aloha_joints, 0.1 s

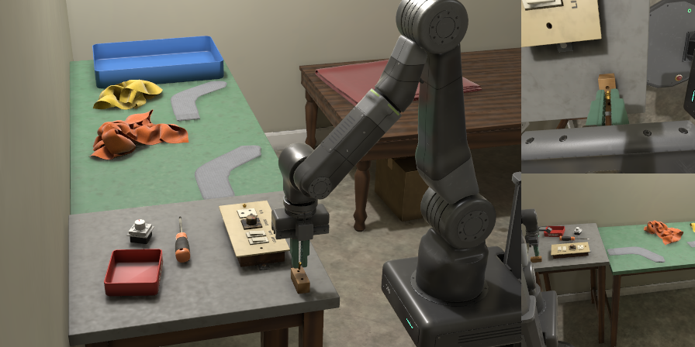R joints -6 21 114 0 46 97, 392 -32 55, 0 0 -100, -100 1 0, 8. Torso joints 385. Base. Camera 758 1290 960, -19 -87 -45, -98 21 -1
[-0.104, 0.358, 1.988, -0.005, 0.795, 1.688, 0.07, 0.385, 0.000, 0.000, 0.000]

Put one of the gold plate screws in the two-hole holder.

[-0.105, 0.363, 1.991, -0.004, 0.785, 1.688, 0.00, 0.385, 0.000, 0.000, 0.000]
